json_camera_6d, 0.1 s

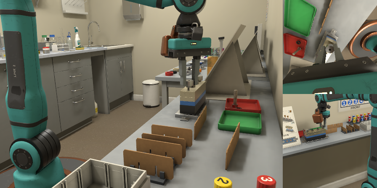R 138 -38 700, 3 97 24, -97 9 -24, 26. Camera 244, -4 -97 -24
{"arm": {"position": [0.138, -0.038, 0.700], "rotation": [0.258, 0.224, -0.940, -0.965, 0.095, -0.243], "gripper": 0.026}}

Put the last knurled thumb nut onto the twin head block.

{"arm": {"position": [0.137, -0.032, 0.700], "rotation": [0.258, 0.224, -0.940, -0.965, 0.095, -0.243], "gripper": 0.020}}
